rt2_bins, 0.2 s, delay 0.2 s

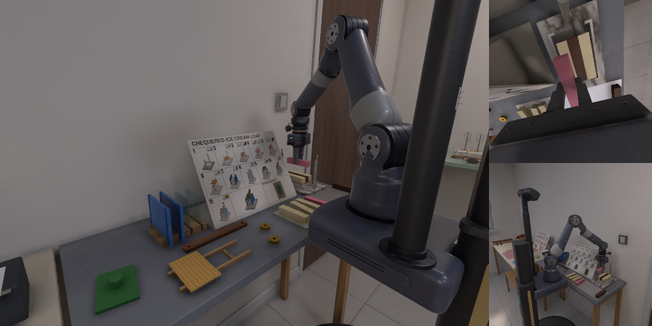R 485 -162 136, -2 0 -100, 10 -100 0, 23. Base. Camera -186 622 385, 78 -57 -25, -59 -81 0

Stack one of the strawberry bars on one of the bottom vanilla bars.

0 132 128 118 128 128 128 205 128 128 128
